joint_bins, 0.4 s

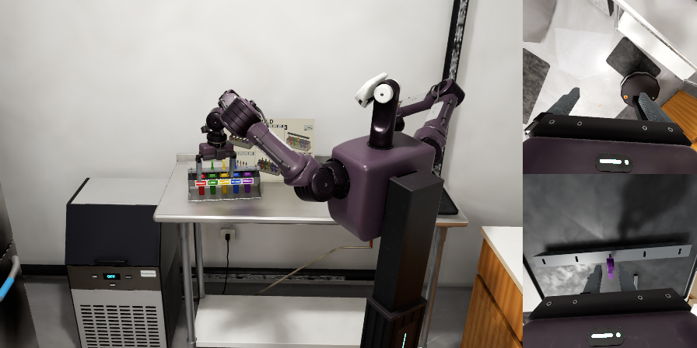R joints -37 128 6 91 -54 29 -32, 412 -487 116, 0 0 -100, -54 -84 0, 29. L joints -25 140 25 100 -75 39 123, 420 354 287, 2 6 -100, -7 -100 -6, 110. Torso joints 809. Base. Camera -1077 1078 1067, 77 -47 -42, -52 -85 0

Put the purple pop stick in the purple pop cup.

128 129 129 127 129 127 128 1 128 128 128 128 128 128 128 255 128 128 128 128
